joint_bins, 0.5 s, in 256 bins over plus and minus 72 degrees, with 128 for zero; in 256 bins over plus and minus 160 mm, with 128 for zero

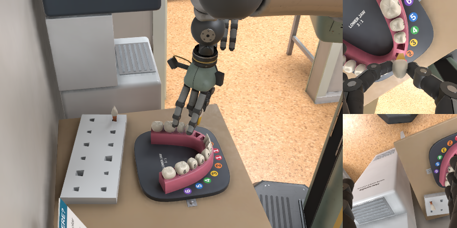R joints 118 12 -99 128 -70 20 118, 337 -1 271, 0 0 -100, 0 100 0, 126, tips 0 -75 145, 23 74 147, 0 74 147, -23 74 147. L joints 108 41 -123 133 -66 -5 -119, 384 194 140, 3 1 -100, -45 -89 -2, 15, tips 0 17 144, 23 -77 145, 0 -16 146, -23 -84 143. Torso joints 783. Camera 364 1017 790, 9 -77 -63, -99 -12 2

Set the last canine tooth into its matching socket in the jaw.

128 128 128 128 128 128 128 255 128 128 128 128 128 128 128 128 128 128 128 128 123 126 124 123 132 124 125 1 128 128 128 128 128 128 128 128 128 128 128 128 129
